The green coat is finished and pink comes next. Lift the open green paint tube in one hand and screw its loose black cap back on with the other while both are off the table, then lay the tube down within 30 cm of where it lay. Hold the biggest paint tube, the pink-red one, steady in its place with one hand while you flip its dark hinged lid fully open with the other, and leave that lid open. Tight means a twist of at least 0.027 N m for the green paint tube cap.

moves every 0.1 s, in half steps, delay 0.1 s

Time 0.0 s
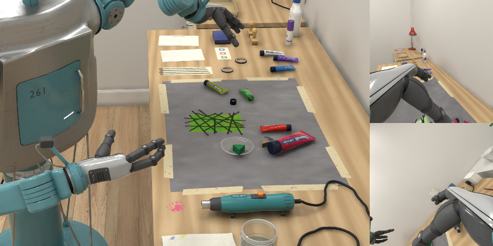C530 R475665525543489589590495456096t515488623i521606624m504606625e374702524 L536652641571569488484500401096t515512623i521394624m504394625e493588683

hold
Lm500502500
Li498500500m500519499
Li496500500m500544485
Li495500500m501556462
Lm502542456
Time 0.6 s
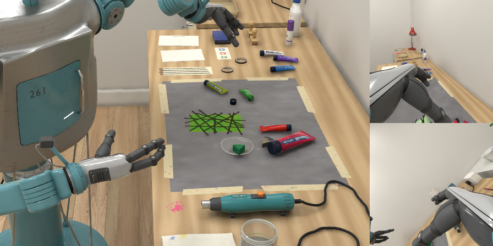C530 R475665525543489589590495456096t515488623i521606624m504606625e374702524 L536652641571569488484500401081t515512623i518394624m504438610e493588683

Li498500500m502519468
L500500500
Lm500501493
Lm500500495
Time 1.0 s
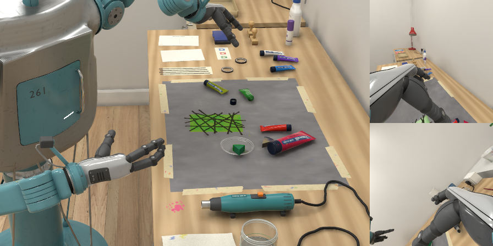C530 R475665525543489590590495456096t515488623i521606624m504606625e374702524 L536652641571569488484500401072t515512623i516395624m506457578e493588683

L500500500498500499500
L504502498493496500500
L508504496481490499500
L512506494470482498500e514524519
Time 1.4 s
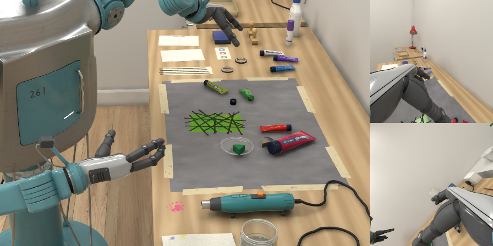C530 R475665525543489590590495456096t515488623i521606624m504606625e374702524 L536652640572568486487494401072t515512623i516395624m506456574e494589684

L517506493456472496500e521538526
L523510494446462497500e522546532
L527512497436454497500e521556536
L529516501428442499500e522566542
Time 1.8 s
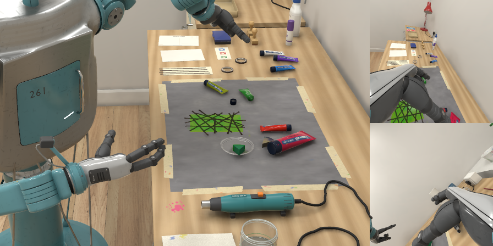C530 R475665525543489589590495456096t515488623i521606624m504606625e374702524 L541654639578560482511457410072t515512623i516395624m506456574e498598690

L534520507421430501500e520576548
L536526515418420506500e516586547
L535532524415410510500e510596548
L532540534415400517500e501600547
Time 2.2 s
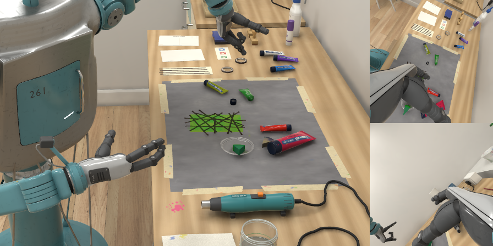C530 R475665525543489589590495456096t515488623i521606624m504606625e374702524 L549659642584554495550420468072t515512623i516395624m506456574e501616700

L529546542418390523500e494608547
L523554548420384532500
L518562554424380540500
L512568557428378547500e464612534
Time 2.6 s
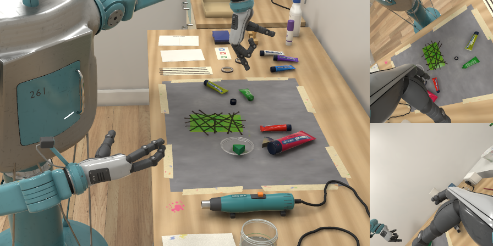C530 R475665525543489589590495456096t515488623i521606624m504606625e374702524 L553671653561576521552441562072t515512623i516395624m506456574e498640709

L506572558434380554500e456604528
L498574559438384557500e450598523
L493572559443390561500e445594516
L490570556448398561500e444584510
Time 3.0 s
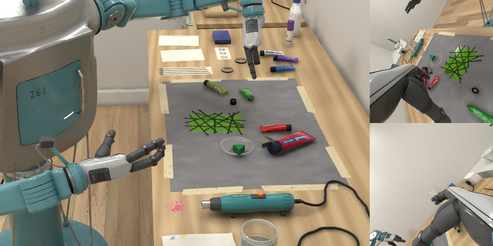C530 R475665525543489590590495456096t515488623i521606624m504606625e374702524 L550687665508599508491493599072t515512623i516395624m506456574e488661714

L487566554452408562500
L485562553457418558500
L484556547462428551500
L484550540468440546500
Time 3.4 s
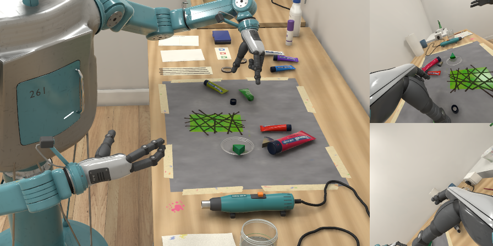C530 R475665525543489590590495456096t515488623i521606624m504606625e374702524 L546700675473591468434507575072t515512623i516395624m506456574e476675714

L486542534474452538500
L489530526481464528500
L493520517487478518500
L495510507494490508500
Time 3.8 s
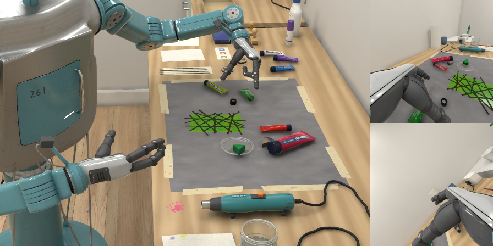C530 R475665525543489590590495456096t515488623i521606624m504606625e374702524 L543706680467577446415501553072t515512623i516395624m506456574e470681713

hold
hold
hold
hold
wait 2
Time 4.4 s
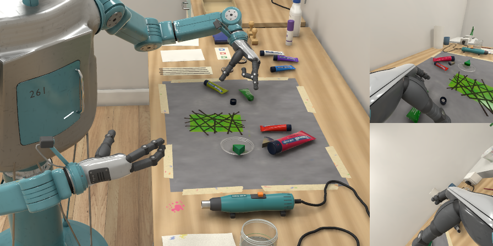C530 R475665525543489590590495456096t515488623i521606624m504606625e374702524 L543707680467577445414500552072t515512623i516395624m506456574e469681713

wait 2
L500502500t500495501i499504501
L500504500t500490501i499510501
L498506499t500488501i500511501
L498506499t500487500i500513500
L498508499t500488500i500513500
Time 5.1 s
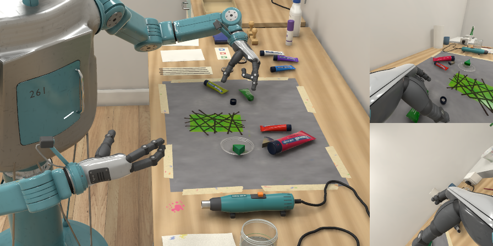C530 R475665525543489590590495456096t515488623i521606624m504606625e374702524 L543707680467577445414500552055t515501624i515406625m506456574e469682713

L498508499t500487500i500513500
L497506498t500486500i500513500
L497506498t500495500i500504500
L498506499t500484498i501515498m500500498
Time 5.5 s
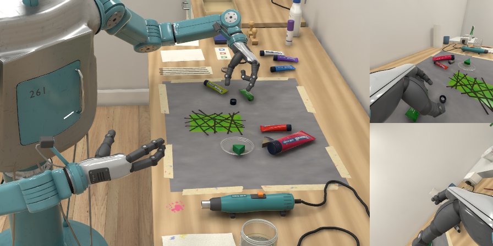C530 R475665525543489590590495456096t515488623i521606624m504606625e374702524 L542709679467577445414500552032t515486624i515422625m506456574e469682713

L501506498t500499500i500503500m500501500
L499506497t500498500m500500501
L498506499t501493499i501507499m500499500
L498506499t500500501i500499500m500499500
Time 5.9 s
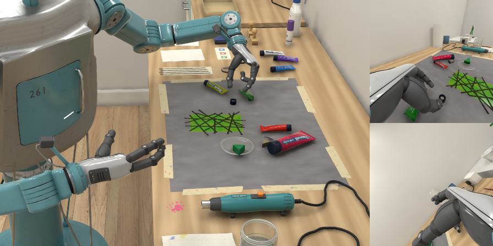C530 R475665525543489590590495456096t515488623i521606624m504606625e374702524 L542710679467577445414500552025t515481624i515426625m506457574e468683712

L498506499t500501500
L498506499
L498506499
L498506499
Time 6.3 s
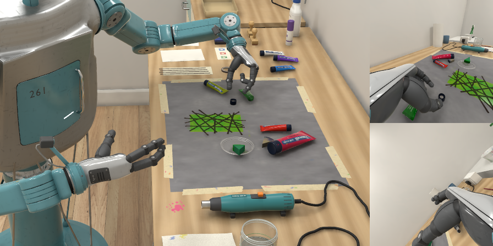C530 R475665525543489590590495456096t515488623i521606624m504606625e374702524 L542711679467577445414500552024t515480624i516426625m506456574e468683712

L498506499
L498506499
L498508496
L494518488
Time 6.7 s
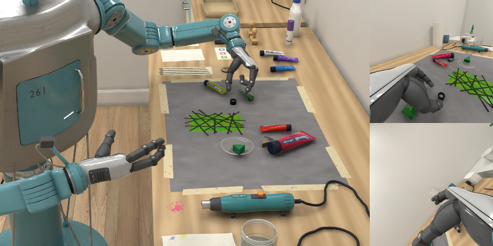C530 R475665525543489590590495456096t515488623i521606624m504606625e374702524 L541713678467577445414500552025t515481624i516426625m506456574e467684712

L488526482
L488528479
L490522483
L492514490
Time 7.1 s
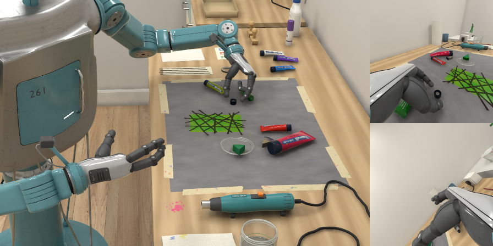C530 R475665525543489590590495456096t515488623i521606624m504606625e374702524 L539718675467577445414500552025t515481624i516426625m506456574e465687710

hold
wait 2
Lt500496500i500504500
hold
Lt499496500
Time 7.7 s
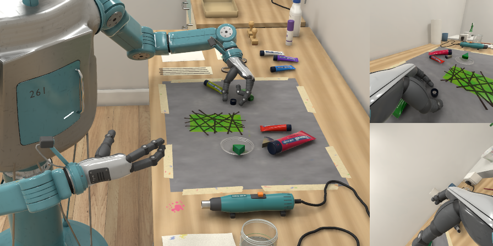C530 R475665525543489590590495456096t515488623i521606624m504606625e374702524 L539719674467577445414500552022t516479624i516428625m506456574e464688710

Lt499497500i499503500
Lt499497500i499503500
Lt499497500i499503500
Lt499497500i500504500
Lt499496500i500504500
Li500504500
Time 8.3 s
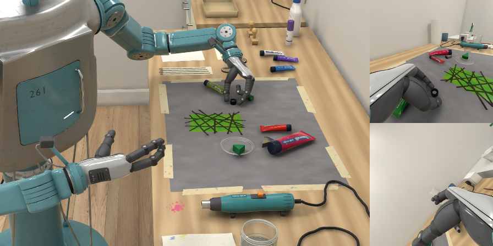C530 R475665525543489590590495456096t515488623i521606624m504606625e374702524 L539719674467577445414500552015t516474624i515433625m506456574e464688710

Lt499496500i500504500
Lt499496500i500504500
Lt499496500i500505500
Lt499496500i500505500
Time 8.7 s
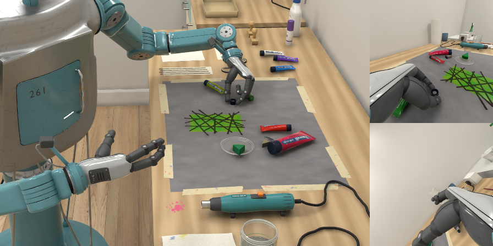C530 R475665525543489590590495456096t515488623i521606624m504606625e374702524 L539719674467577445414500552009t516471624i515437625m506456574e464687710

Lt499498499i500503499
Lt500492497i501507497m500500498
Lt500487496i502512496m500500497
Lt500490497i501508497
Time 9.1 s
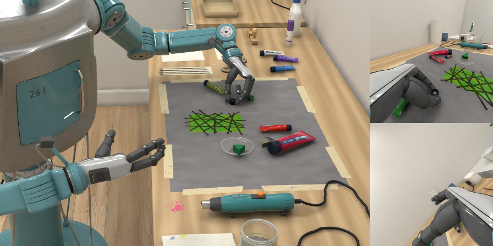C530 R475665525543489590590495456096t515488623i521606624m504606625e374702524 L539719674467577445414500552008t516470624i516439625m506456573e464688710

Lt500495499i501504499m500500497
Lm500500497
Lm500500497
Lm500500497
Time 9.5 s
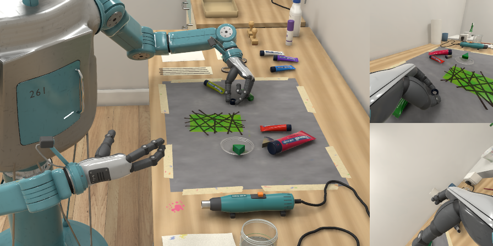C530 R475665525543489590590495456096t515488623i521606624m504606625e374702524 L539719674467577445414500552008t516470624i516439625m506456569e464688710

R506506512513496509500t500505501i500495501m500494500 L498478489499498504500
R516516533536490522500t500511501i500489501m500489500 L493438471498496513500m500500497
R523522550552486531500t500511501i500488501m500488500 L484420443496494527500
R527524555558484535500t500512500i500488500m500488500 L474436414494492540500t500493498i500506498m500500497
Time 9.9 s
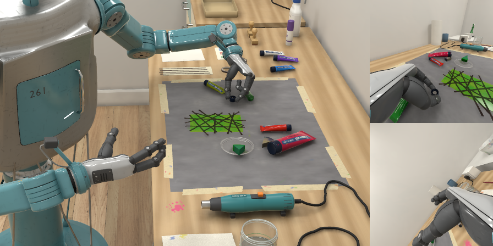C530 R477666530541479589591512461088t515496624i521597626m504599625e374702525 L538711670463574443414495550008t516470624i516439625m506456566e465685712

R529524557559484538500t500512500i500489500m500488500 L468456395493488549500t501491498i501508498
R526524557558484540500t500512500i500489500m500488500 L468466388492486553500t501490497i501509497
R525524559555484540500t500513500i500489500m500488500 L465468388492486553500t501489497i502511497m500499499e531490494
R525524559554484542500t500511500i500489500m500488500 L465468388491486552500t501488497i502512496e533490491
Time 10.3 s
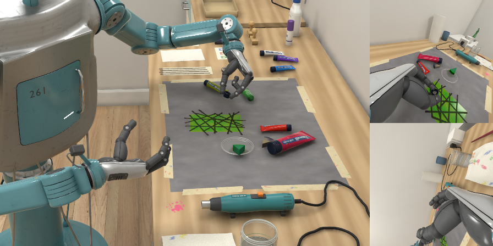C530 R482670541540455580586549485059t515510624i521583626m504584625e375704528 L531701647445555436416467544007t516469624i516439625m507456564e471683711

R525522559554486542500t500510500i500490500m500489500 L464468387491486552500t501487497i502513496
R525520559552486544500t500503500i500494500m500495500 L464468387491486552500t501487496m500500499
R525522559553486546500t500502500i500496500m500497500 L464470387491486552500
R525522559552486548500t500503500 L464470387491486552500
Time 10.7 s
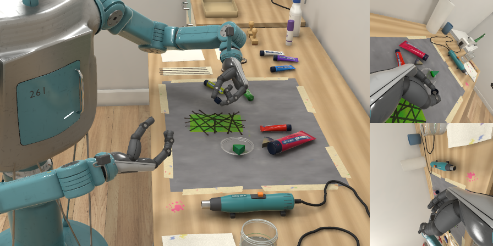C530 R488674554549441564566573518039t515519624i521572626m504573625e378704530 L523693623436528428430441539007t516469624i516439625m507455563e479682707

R524520560549488549500t500506499i500495499m500497499e521504515 L465468388491486552500
R524518560549488549500t500501500i500500499m500499500e523504516 L464468390492486550500
R524518560548488550500t500501500i500501500e526500511 L470474403494488544500
R524518560547490552500e529490496 L475480427495490535500
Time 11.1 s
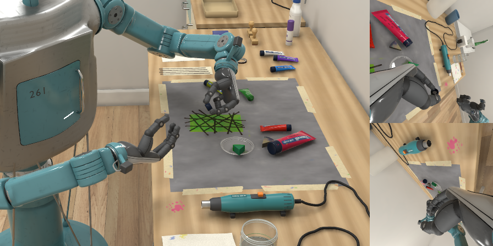C530 R493679566566441547534579551033t515523624i521570625m504571625e383705533 L516685599438500422452421538007t516468624i515439625m507455562e487684699

R525516562546490554500e531482483 L486486454497494522500
R523516562544490555500e537472475 L495494479
R524516560543490557500e542474485 L501500496499498502500t500492498i501509497
R525516559542490558500e545482502 Lt500496499i501506498
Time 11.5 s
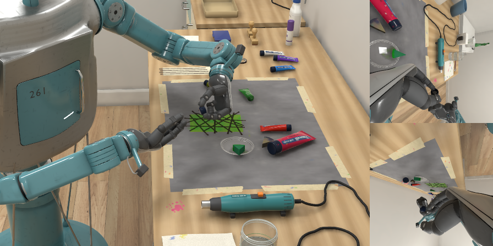C530 R499683579583457536500565576034t515523624i521571625m504571625e391700530 L513683591441490420462416539007t516468624i515439625m507455562e488685696

R520514548532494544500e538490509 Lm500500501
R510506524516496523500e519494504
Lt501494499i501505499
hold
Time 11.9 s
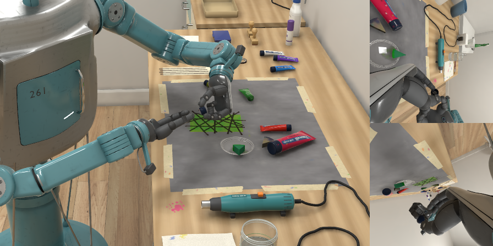C530 R502686586591474533482548586034t515523624i521571625m504571625e396699531 L513683591442489419462416539008t516470624i516439625m507455563e488686696

L500500500
hold
hold
hold
R520494506t500501500i500499500m500499500
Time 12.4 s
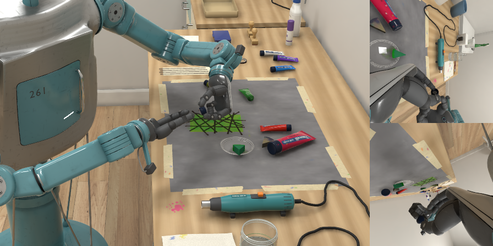C530 R502685586591474534482548586034t515523624i521571625m504571625e396699531 L513683591442489419462416539008t516469624i516438625m507455563e488686696

R535488512501498503500
R539488515
R529492511501498503500
R517496507
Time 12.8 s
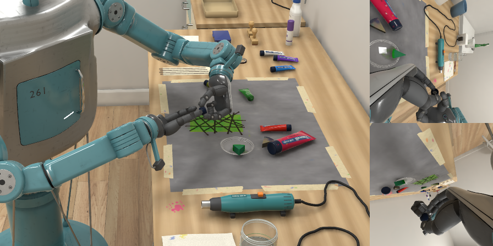C530 R508684589590475534480547586032t515523624i521571625m504570625e403696534 L513683591442490419462416539008t516469624i516438625m507455563e488686696

hold
hold
hold
Rt500504500i500495500m500495500
hold
